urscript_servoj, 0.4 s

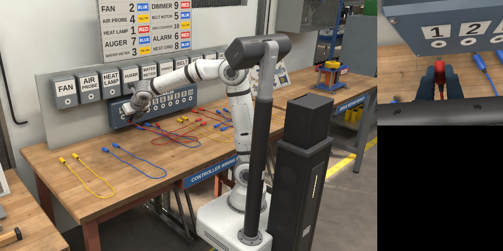R joints -30 7 107 -35 35 54, 588 217 88, 65 -1 -76, -1 -100 0, 14. Torso joints 213. Base. Camera -616 932 661, 68 -61 -40, -67 -75 1
servoj([-0.5183, 0.1268, 1.8658, -0.6136, 0.6062, 0.9437])
rq_move(222)
set_torso([0.213])
set_base([0.000, 0.000, 0.0000])

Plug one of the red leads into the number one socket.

servoj([-0.5147, 0.1309, 1.8573, -0.6078, 0.6080, 0.9347])
rq_move(255)
set_base([0.000, 0.000, 0.0002])
